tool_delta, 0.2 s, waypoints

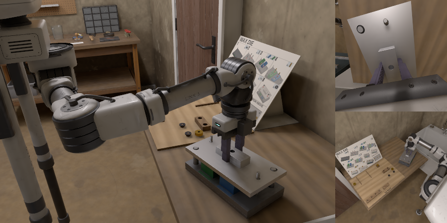R 151 425 610, 0 100 0, 83 0 56, 36. Base. Camera 519, -2 43 90, 100 5 0

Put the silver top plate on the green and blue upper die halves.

R500500500500500500465 B500500500
